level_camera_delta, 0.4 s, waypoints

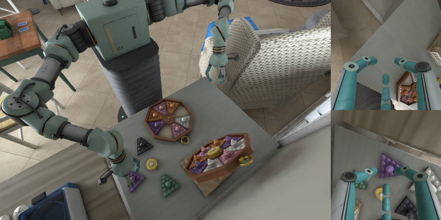R -174 696 90, 13 94 -31, -36 34 87, 46, tips 0 -31 146, 27 15 146, -27 16 146. L 271 628 583, 12 93 -36, 29 -38 -88, 46, tips 0 31 146, 27 -16 147, -27 -16 147. Base. Camera 763, -3 85 52, 100 3 0

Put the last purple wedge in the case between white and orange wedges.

R496506495500501500499t500500500i499499500m500500500 L501500501500500500499t500500500i499500500m500500500 B500500500
